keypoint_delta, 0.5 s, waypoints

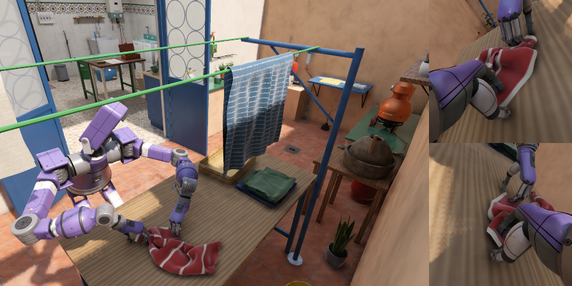R -327 980 782, 0 100 0, 97 0 24, 39, tips 15 20 124, 21 74 125, 4 74 125, -12 75 122. L -152 980 854, 0 100 0, 37 0 93, 40, tips 15 -19 124, 21 -74 125, 4 -74 126, -13 -75 121. Base. Camera 995, 2 50 87, 100 -4 0

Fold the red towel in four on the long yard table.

R500505500505499501496499499t500503500i500498500m500499500r500494500 L500504501498501494503501505t501493499i500503500m500502500r500506500 B500500500
